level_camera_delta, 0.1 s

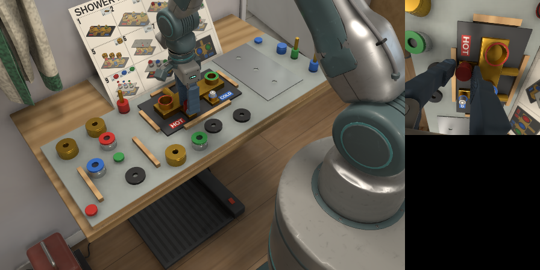R -72 707 791, 1 100 0, -45 0 89, 35. Camera 773, -3 73 68, 100 4 0

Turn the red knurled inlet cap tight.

R494500493500440500500
